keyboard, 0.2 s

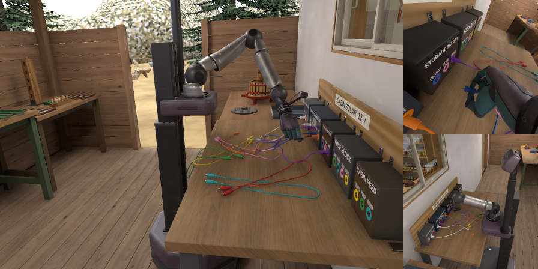R 409 444 1176, 34 94 -6, -17 0 -99, 2, tips 16 34 106, 18 58 107, 7 45 62, -10 43 55, -22 42 51. Base. Camera 1309, -2 32 95, 100 5 0

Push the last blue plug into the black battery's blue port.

> d17 f1 s3 e2 l1 x2
